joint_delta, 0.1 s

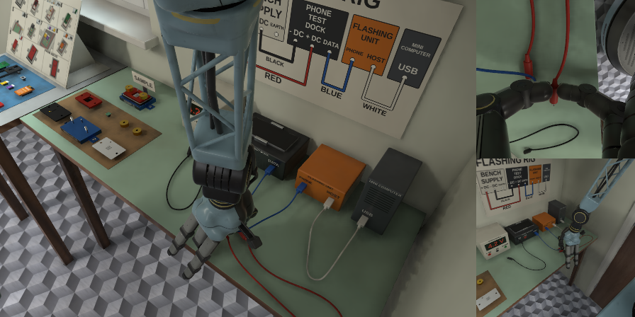R joints 44 46 24 129 -60 8 -138, 537 -145 31, 13 14 -98, -98 17 -10, 5, tips 0 -16 158, 30 110 169, 0 12 160, -30 112 167. Torso joints 580. Camera 248 -457 676, 52 50 -69, 71 -70 3

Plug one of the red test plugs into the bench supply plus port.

R412474457524488474642495t500509495i500504497m500486492r500502498
